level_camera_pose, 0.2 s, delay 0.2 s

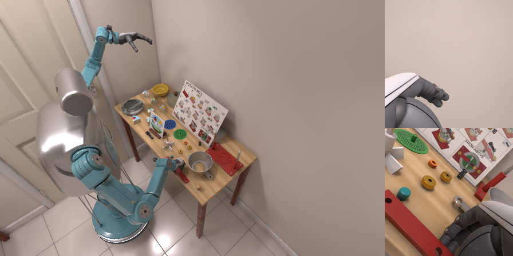R -87 1196 700, -3 100 1, 73 2 68, 22, tips 16 29 124, 23 67 125, 6 65 125. L -271 607 1144, 79 34 -51, -54 1 -84, 96, tips 15 12 123, 21 -106 124, 4 -106 125. Base. Camera 1211, 0 75 66, 100 0 0
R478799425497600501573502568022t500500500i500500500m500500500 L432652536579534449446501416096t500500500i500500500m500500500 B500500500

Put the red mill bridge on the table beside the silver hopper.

R478799425497600501573502568024t500499500i500501500m501501500
